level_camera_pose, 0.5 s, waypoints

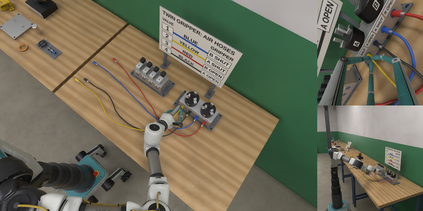R 127 1064 417, 51 58 64, -36 81 -46, 6, tips 0 -4 196, 8 10 200, -8 9 199. Camera 1998, 0 92 38, 100 -1 0
R532766354551558564464581454006t500500500i500500500m500500500

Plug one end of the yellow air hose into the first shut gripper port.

R532766354551557564465582455005t500506498i481484492m519484491
